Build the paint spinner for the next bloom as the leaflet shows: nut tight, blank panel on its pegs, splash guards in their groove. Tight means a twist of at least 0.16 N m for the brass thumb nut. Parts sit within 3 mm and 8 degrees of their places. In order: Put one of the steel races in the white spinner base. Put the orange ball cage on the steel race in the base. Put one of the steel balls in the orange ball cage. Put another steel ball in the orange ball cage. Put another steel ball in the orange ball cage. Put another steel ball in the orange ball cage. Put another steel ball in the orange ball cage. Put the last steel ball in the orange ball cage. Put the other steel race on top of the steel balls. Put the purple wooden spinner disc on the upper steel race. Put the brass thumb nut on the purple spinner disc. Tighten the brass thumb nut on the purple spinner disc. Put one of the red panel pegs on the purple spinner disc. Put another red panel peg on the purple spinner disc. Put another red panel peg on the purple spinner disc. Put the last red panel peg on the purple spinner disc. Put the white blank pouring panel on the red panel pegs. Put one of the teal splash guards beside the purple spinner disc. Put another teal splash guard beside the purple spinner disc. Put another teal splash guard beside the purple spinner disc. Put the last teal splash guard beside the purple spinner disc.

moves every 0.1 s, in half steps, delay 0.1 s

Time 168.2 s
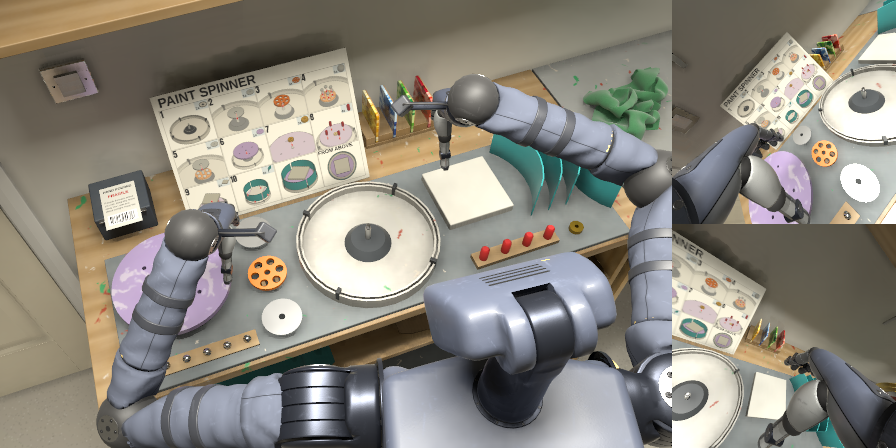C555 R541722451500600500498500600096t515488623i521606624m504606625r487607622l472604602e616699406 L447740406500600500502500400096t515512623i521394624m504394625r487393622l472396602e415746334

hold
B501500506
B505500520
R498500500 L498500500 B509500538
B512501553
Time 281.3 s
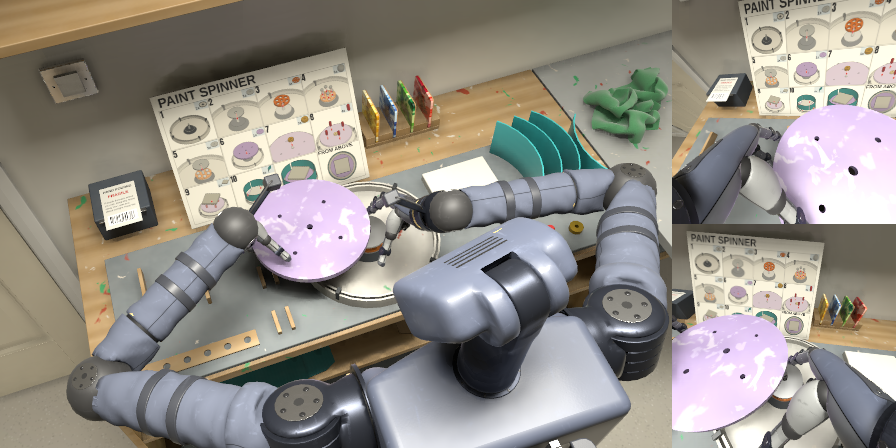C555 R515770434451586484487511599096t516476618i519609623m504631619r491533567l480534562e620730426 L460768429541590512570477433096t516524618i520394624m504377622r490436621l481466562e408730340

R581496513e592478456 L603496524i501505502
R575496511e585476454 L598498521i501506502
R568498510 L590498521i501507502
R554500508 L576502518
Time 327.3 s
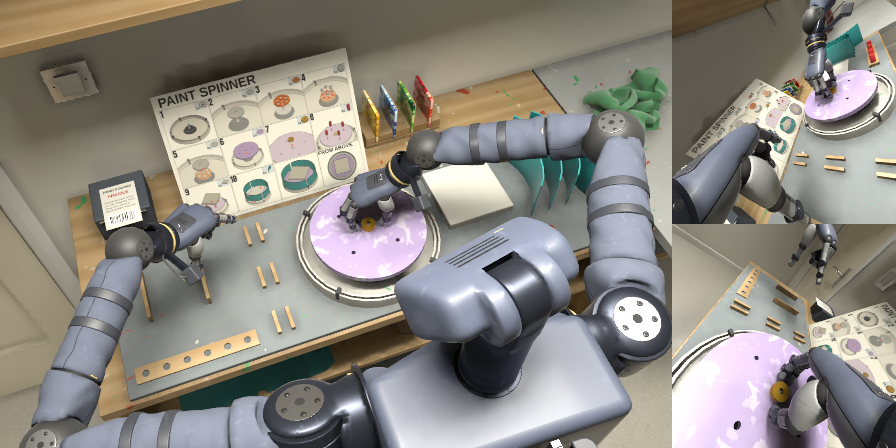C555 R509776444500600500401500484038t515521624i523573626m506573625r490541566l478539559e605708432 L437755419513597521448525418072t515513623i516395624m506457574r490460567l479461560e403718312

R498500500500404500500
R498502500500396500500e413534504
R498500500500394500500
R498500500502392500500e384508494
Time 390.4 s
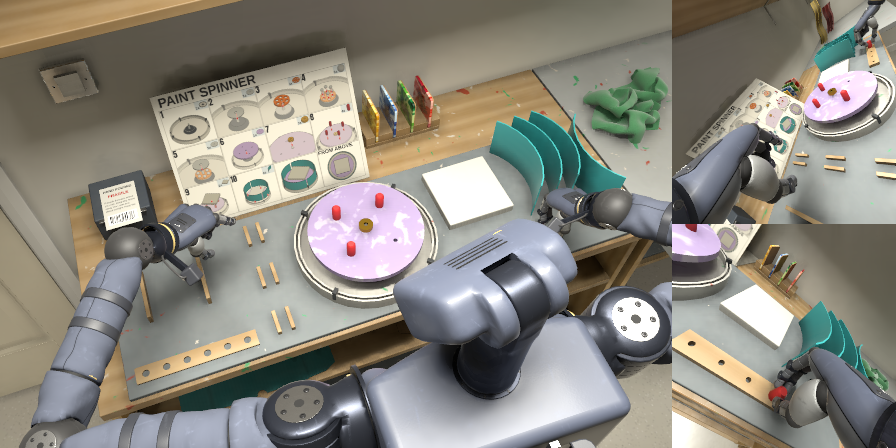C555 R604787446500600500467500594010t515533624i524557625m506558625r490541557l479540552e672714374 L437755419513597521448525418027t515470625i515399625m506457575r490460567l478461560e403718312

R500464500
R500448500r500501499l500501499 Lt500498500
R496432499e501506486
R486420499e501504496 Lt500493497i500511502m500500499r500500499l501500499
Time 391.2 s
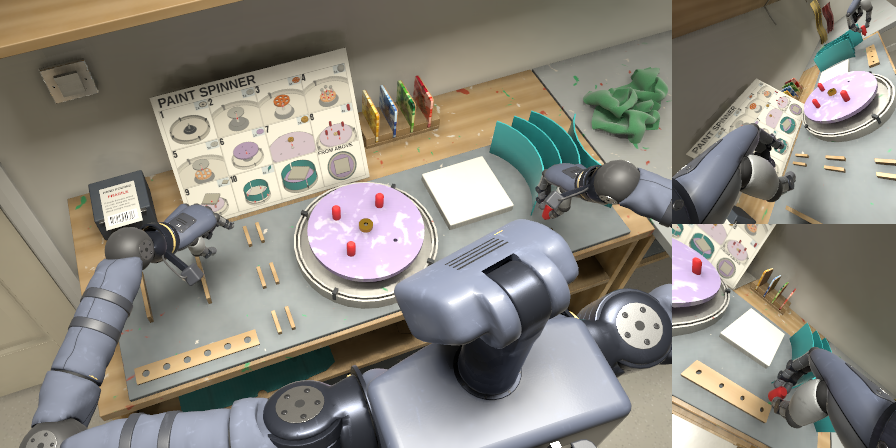C555 R594765444500600501467499594010t515532624i524557625m506558625r490542556l478542551e669711380 L437755419513597521448525418021t515467624i515407627m506456574r490460566l479461559e403718312

R394494488498500500500e447462605
R394496488e434458606 Lt500499500
R394496488e423460603 Li500491498
R394498486e409470598
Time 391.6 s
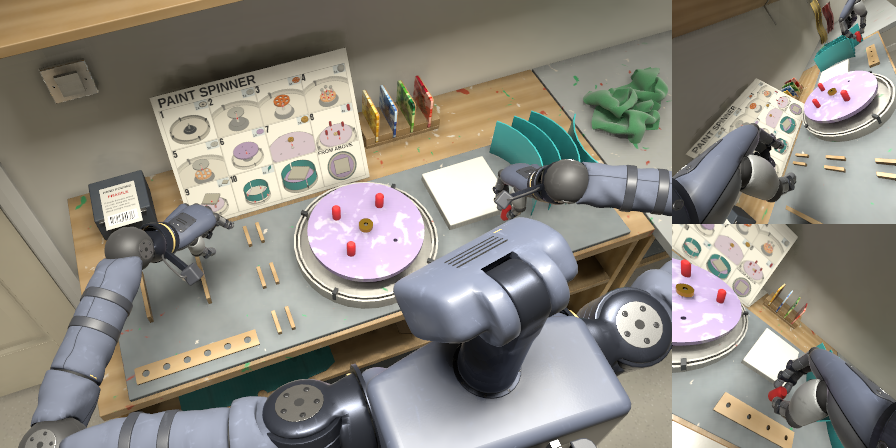C555 R574763442500600500467500594010t515532624i524557625m506558625r490542556l478542551e660705397 L437755419513597521448525418021t515467624i515407627m506456575r490460566l479461559e403718312

R392496487e405474591
R394496488e397476581 Lt500499500
R394496486e389478571
R394496486e389482561
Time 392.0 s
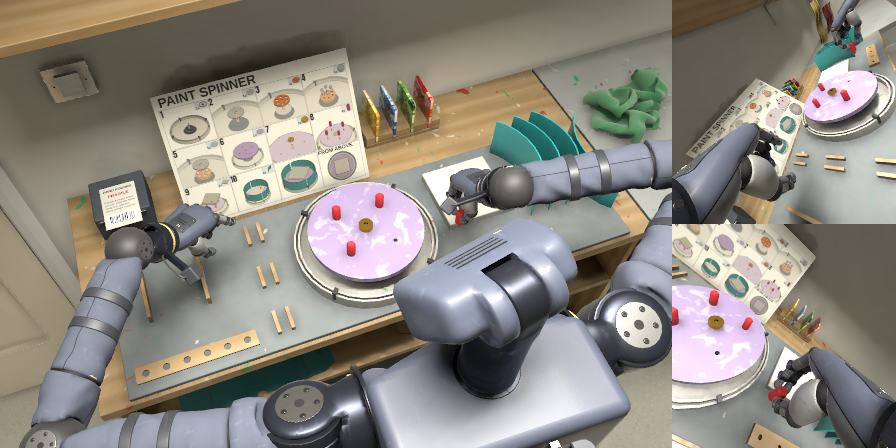C555 R551763440500600500467500594010t515532624i524557625m506558625r490542556l478542551e639699417 L437755419513597521448525418024t515466624i515399625m506456575r490460566l479461559e403718312

R400496487e390490548
R410498489e399496536
R428510492e420502525 Lt500503500i499500500
R452522495 Lt501490496i500515503m500501498r500500499l500500499
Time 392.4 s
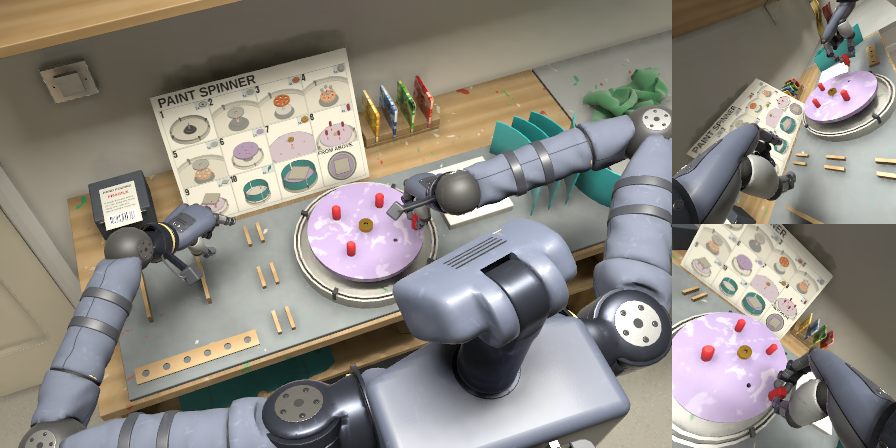C555 R528762436500600500467500594010t515532624i524557625m506558625r490542556l478542551e612696429 L437755419513597521448525418023t516466624i515399625m506456575r490460566l479461559e403718312

R474524496 Lt500503500i500501500m500501500r500500501l500500501
R492520498 Lt499502501i500501499r500500501l500500501
R500514500 Lt499506502i500497498m500500501l500500501
R502508500 Li500502499
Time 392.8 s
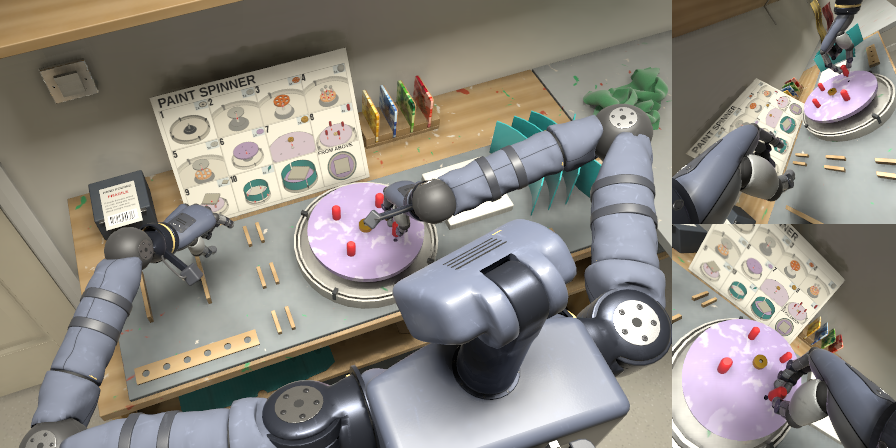C555 R523767436500600500467500594010t515532624i524557625m506558625r490542556l478542551e608699430 L437755419513597521448525418021t515466624i515404626m506457574r490460567l479461560e403718312

Lt500499500i500505500r500500499
R500502500 Lt500498500i500505500
R500502500 Li500505500
Lt500498500i500505500
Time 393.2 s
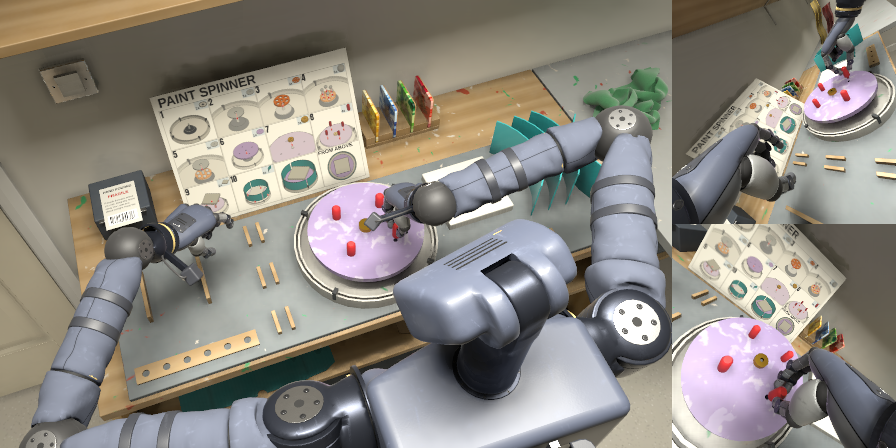C555 R523768436500600500467500594010t515532624i524557625m506558625r490542556l478542551e608699430 L437755419513597521448525418018t515466624i515409625m506457575r490460566l479461560e403718312

Li500505500
Lt500498500i500505500
Li500505500
Lt500498500i500505500
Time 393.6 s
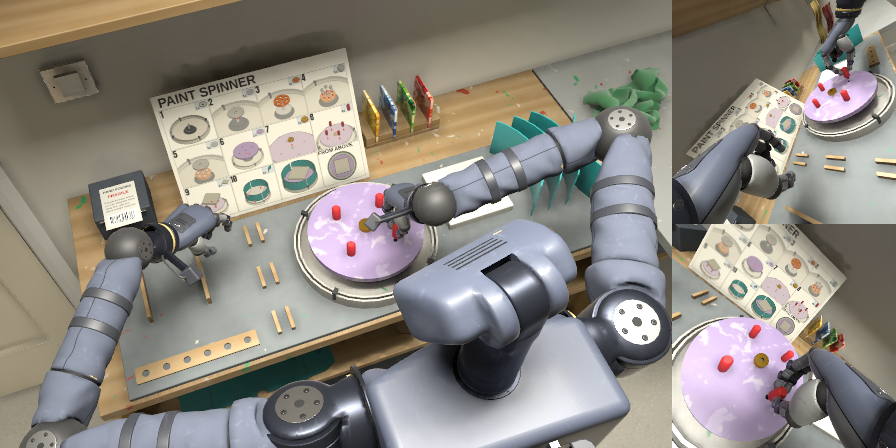C555 R523768436500600500467500594010t515532624i524557625m506558625r490542556l478542551e608700430 L437755419513597521448525418013t515464624i515415625m506457575r490460566l479461560e403718312

Lt500498500i500505500
R500502502 Lt500498500i500505500
R499506504498500500500 Lt500498500i500505500
R499510504 Lt500498500i500505500
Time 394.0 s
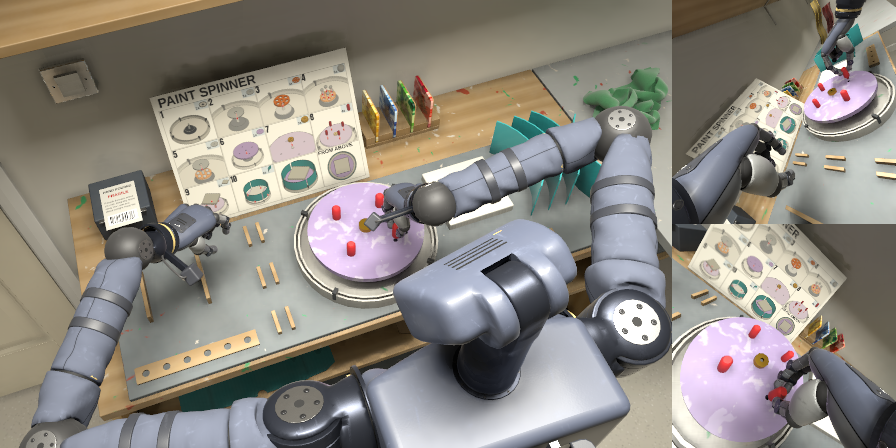C555 R523769436500600499467501594010t515532624i524557625m506558625r490542556l478542551e608700430 L437755419513597521448525418007t515462624i515422625m506457575r490460566l479461560e403718312

R500510502 Lt500498500i500505500
R500510500 Lt500497500i500505500
R500508500 Lt500502500i500505500
R502510500 Li500505500
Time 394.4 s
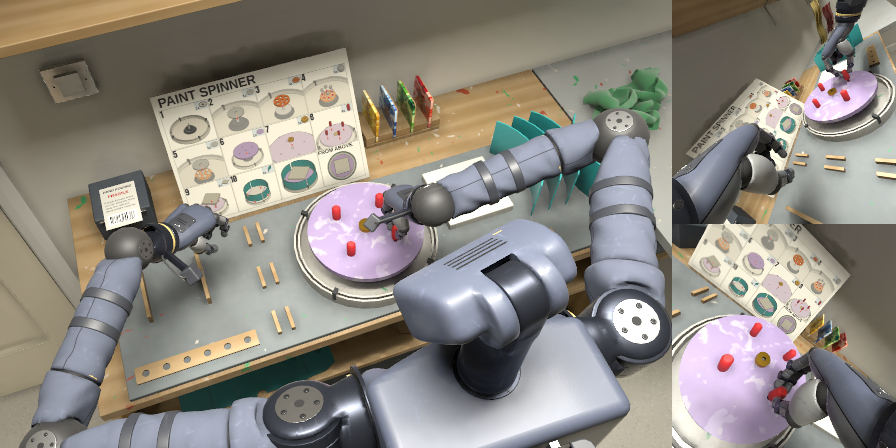C555 R523770437500600499467501594010t515532624i524557625m506558625r490542556l478542551e608701431 L437755419513597521448525418003t516459624i515427625m506457574r490460566l479461560e403718312

R502512500 Lt499503500i499505500
R500510500 Li500505500
R500508500 Lt500501500i500505500
R500506500 Lt500501500i500506500
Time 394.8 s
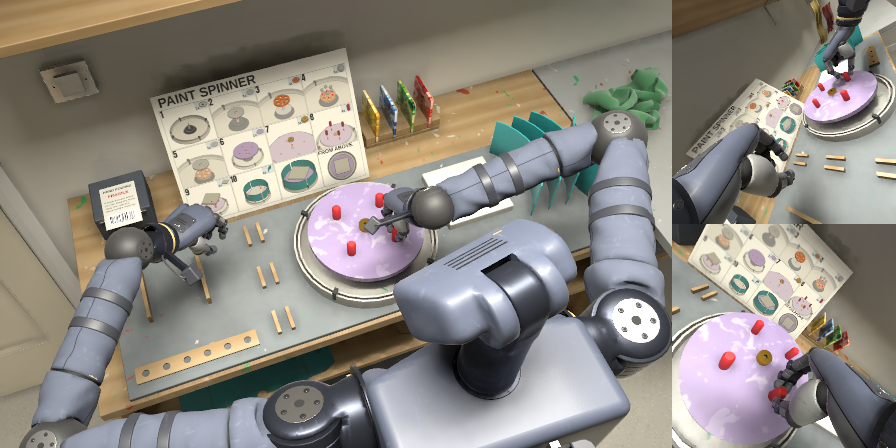C555 R523773437500600499467501594010t515532624i524557625m506558625r490542556l478542551e607703431 L437755419513597521448525418002t515462624i515433626m506457574r490460566l479461560e403718312

Li500505500
Lt500501500i500506500
Li501506500
Lt500501500i501506500
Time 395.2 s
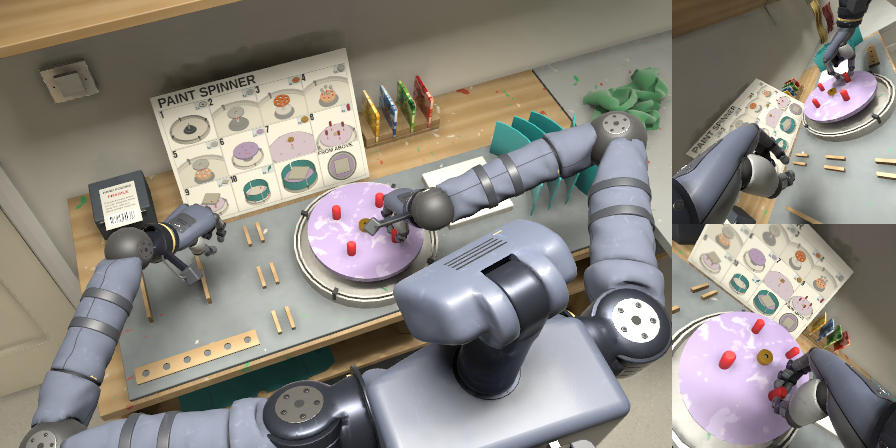C555 R523773437500600499467501594010t515532624i524557625m506558625r490542556l478542551e607703431 L437755419513597521448525418000t515463624i516440626m506457574r490460566l479461560e403718312

Li501506500
Rt500511497i499494498m500495498r500501500 Li500506500
Rt500505499i499497499m500498499 Li500506499
R500498500t500499500i500501500m500501500r500499500 Lt501489497i502511496m500500499r500500499l500500499
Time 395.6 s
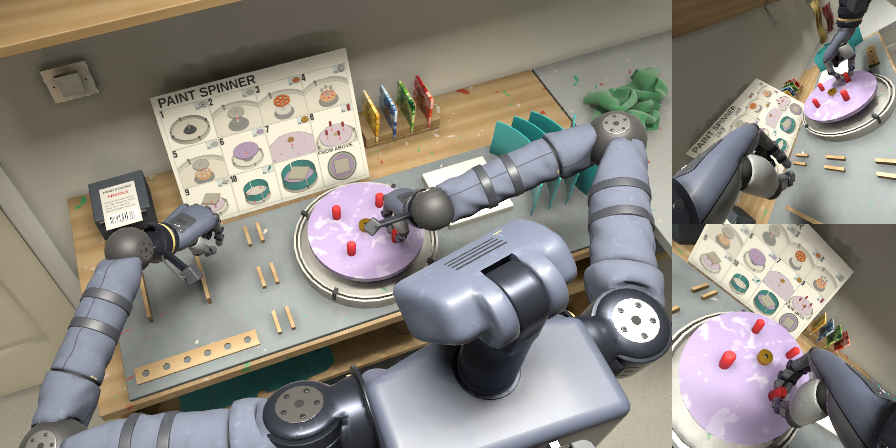C555 R523773437500600499467501594010t515532624i524557625m506558625r490543556l478542551e607703431 L437755419513597521448525418000t515464624i516446626m506457574r490460566l479461560e403718312

Rt500498500i500502500m500502500r500499500 Lt503476491i505523489m500500497r500500497l501500497
R500496500t500497500i500503500m500503500 Lt504466483i506530481
Rt500496500i500504500m500504500 Lt504473487i505524486m500500497r500500497l501499497
Rt500493500i500510500m500509500r500500503l501498502 Lt503483492i504515492m500500497r500500497l501500497
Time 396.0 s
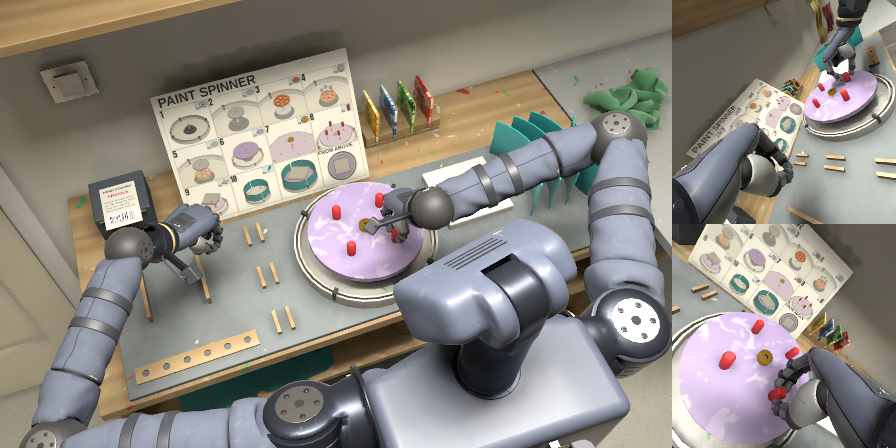C555 R523773437500600499467501594016t515529624i524560625m506560625r490542556l478542550e607703431 L437755419513597521448525418000t514459623i517451624m506457572r490460563l479461557e403718312

Rt500496500m500508500r500499504l500498505 Lt503493497i502507497m500500497r500500497
Rr500497505l500499504 Lt502501500i501498501m500500497r500500497l500500498
Rt501499500m500503500r500499506l500499506 Lt501501500m500500497r500500497l500500498
R500488500t501491500i500509500m500510500 L510500502m500500497r500499498l500499498
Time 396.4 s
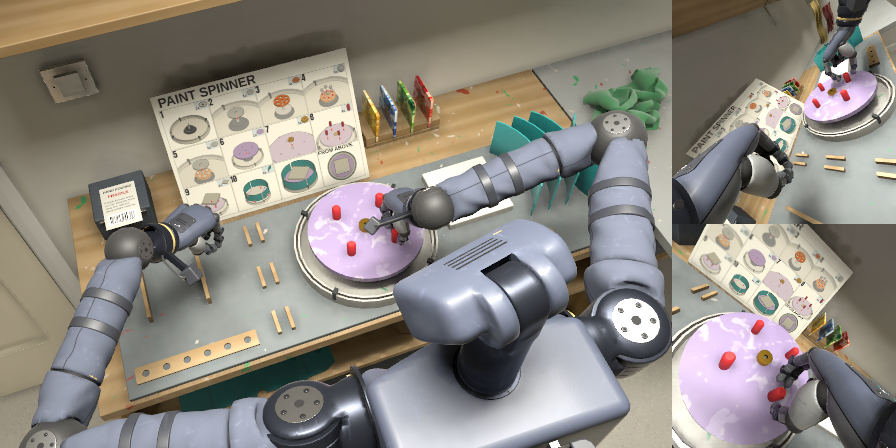C555 R523773437500600499467501594030t515524624i524569625m506569625r490539562l478540555e607703431 L437755419513597521448525418000t515461623i518448625m506457568r490460559l479460554e403718312

R500474500t500484500i500516500m500516500r500501503l501499504e507478497 L522500503500502502500t500497498i500503498m500499499r500498500l500499500
R503462503r500500502 L545500508501506506500t502484493i502516492
R506456508498500500500t500491500 L569502514500510508500t500504501i499497501m500500506r500500506l500501505
R522466530494500499500m500503500 L590502519502512511500t500504502i500497502m500501508r500501507l500501506
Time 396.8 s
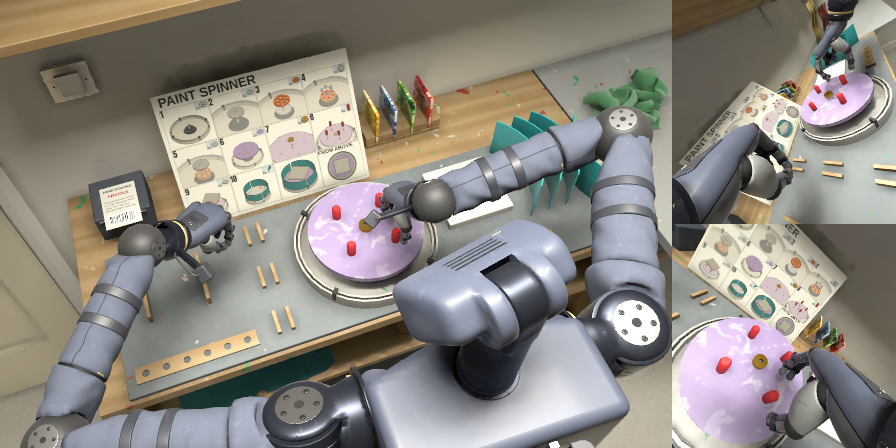C555 R523765437500600499467501594060t515510624i524585625m507584625r490540565l479539559e609698430 L446755420510597521444523420000t514460622i517450624m506456568r490459560l479460555e403720317

R540482557490500498500 L602502522501514513500
R554496576488500497500e557498484 L608502521501514513500t500500501m500500503e509512576
R562502588489500495500 L610502521504514511500t501497500i500501500e516510582
R565504591487500495500 L608504521504514511500
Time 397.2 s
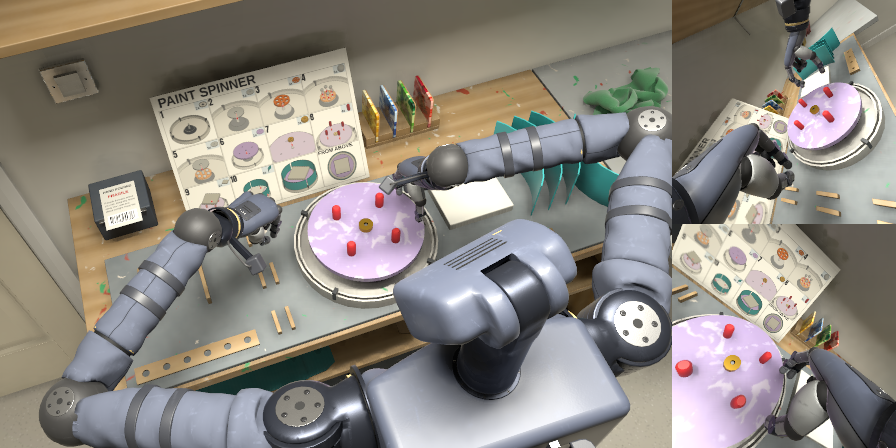C555 R533763452503600491467510594062t515508624i524585625m507585625r490540566l479539559e620697427 L468756425504598521434518427000t514463624i517447626m506457574r491460566l478461560e405723333

R565504591487500495500 L608504521504514511500t501497500i500502499
R565504593487500495500 L608504521503514513500t500497500
R567506593487500495500 L608502521505514513500t500497500
R567508593489500495500 L606504521506516512500t501494497i501508497r500500499
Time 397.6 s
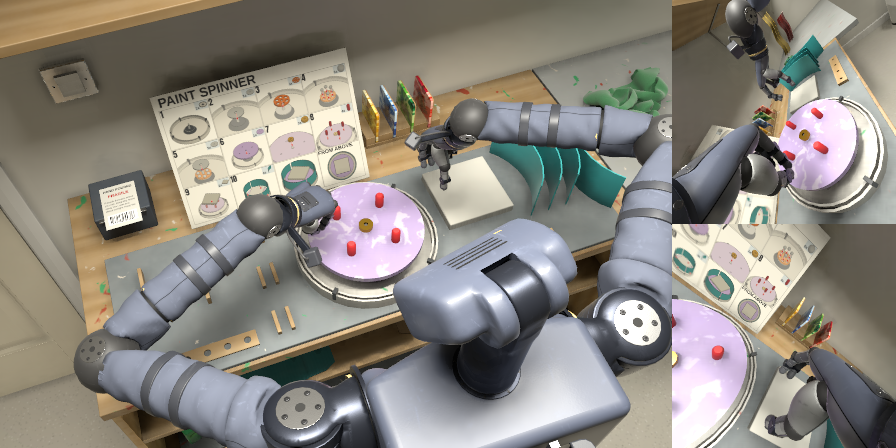C555 R547764472507598480468521592062t515508624i524585625m507585625r490540566l479539559e625700425 L491757430497597524426514435000t515460624i517447626m506457574r491460566l479461560e413727354

R564514589489500495500e493510504 L606502521506516512500t503481492i504522491m500500497r500500497l500500498e557502591
R553534574491500496500 L606504521506516512500t502483493i503520492l501500497e564496589
R540554559493500496500 L606504521506516510500t501493498i502509497m500500497r500500497l501499497
R525566535 L607504519506514510500t501499499i501502499m500500497r500500497l501499497
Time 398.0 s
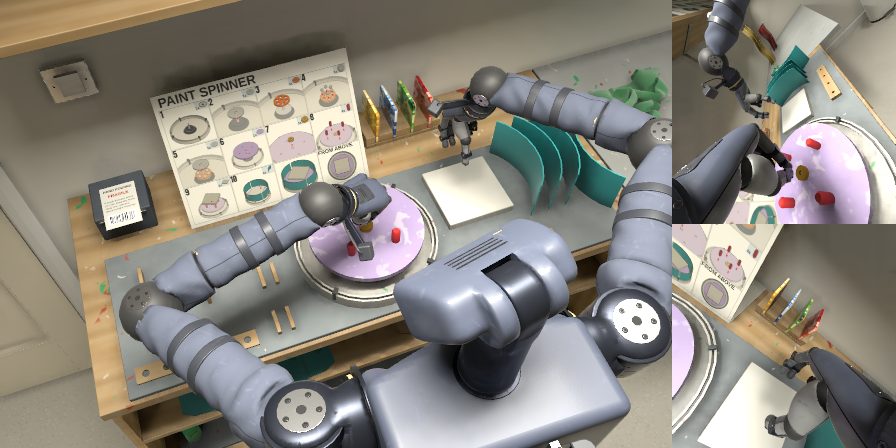C555 R558769486509596473468528591062t515508624i524585625m507585625r490540566l479539559e624702426 L511758434492596527418510443000t514459624i517450625m506457572r491460563l479461557e423727369

R511562515 L609502519506514510500m500500497
R503546503 L609502519508516510500i500502499m500500497r499500497l500500498
R500530500 L607502519508516510500r499499498
R498516500 L605504518508516510500
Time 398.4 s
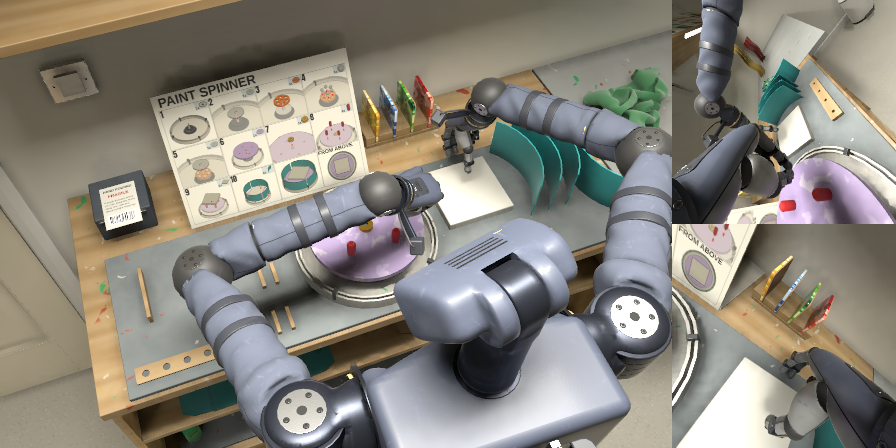C555 R561781490510595472469530590062t515508624i524585625m507585625r490540566l479539559e621709427 L534758439489594533412505453000t515461623i517449625m506457568r490460560l479460555e441726385

R498506500500500500500 L604506520508516510500r500499500e592486544
L603514524508516508500e594488536
R500500498 L600524529506514508500e596484530
L588540537505510505500e589484523
